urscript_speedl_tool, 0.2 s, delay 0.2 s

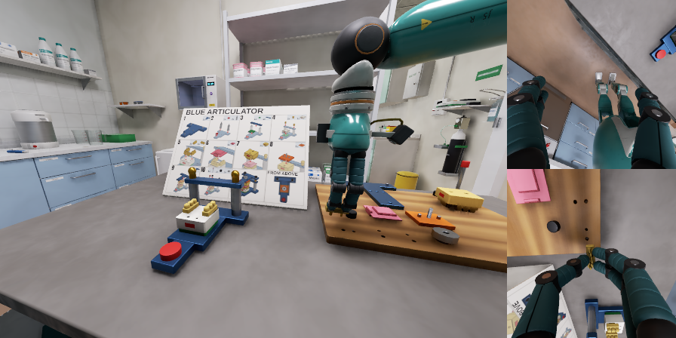R 151 129 278, 0 100 0, -26 0 -97, 4, tips 0 -11 146, 12 9 147, -12 10 147. L -326 -26 79, 0 100 0, 91 0 41, 126, tips 0 75 145, 12 -74 147, -12 -74 147. Base. Head -24 14. Camera 207, 0 25 97, 100 0 0

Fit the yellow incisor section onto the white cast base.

speedl(in_tool([-0.218, 0.065, -0.032, 0.00, 0.00, 0.00]), a=5) # right
rq_move(255) # right
set_thumb([0.000, 0.000, 0.000]) # right
set_index([0.000, 0.000, 0.000]) # right
set_middle([0.000, 0.000, 0.000]) # right
speedl(in_tool([0.000, 0.000, 0.000, 0.00, 0.00, 0.00]), a=5) # left
rq_move(0) # left
set_thumb([0.000, 0.000, 0.000]) # left
set_index([0.000, 0.000, 0.000]) # left
set_middle([0.000, 0.000, 0.000]) # left
set_base([0.000, 0.000, 0.00])
set_head([0.00, 0.00])
